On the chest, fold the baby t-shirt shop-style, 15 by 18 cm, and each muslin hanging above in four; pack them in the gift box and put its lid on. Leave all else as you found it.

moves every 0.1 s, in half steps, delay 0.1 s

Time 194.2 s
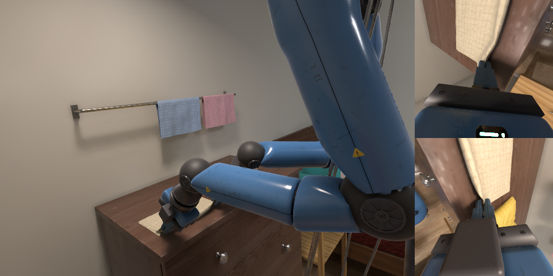C510 R499588432454576545446435554007e604544418 L464587396455577545555564446002e552538320

R513510485 L513508485
R511508487 L513508487
R510506492 L508506492
R506504496 L506504494
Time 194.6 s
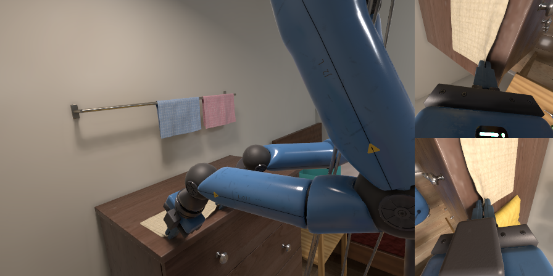C510 R501590429454576545446435554007e607544418 L467589393455577545555564446002e556536318

R502500498
hold
hold
R500500498500500500505
hold
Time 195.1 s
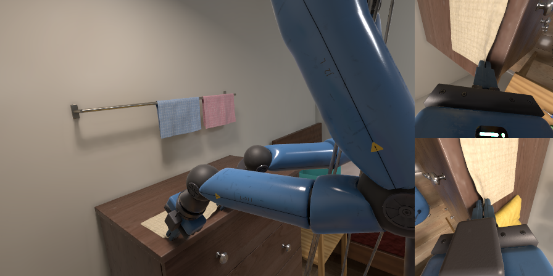C510 R502590429454576545446435554007e607544418 L467589392455577545555564446002e556535317

R500500500
hold
R502502500500500498504
R502500500
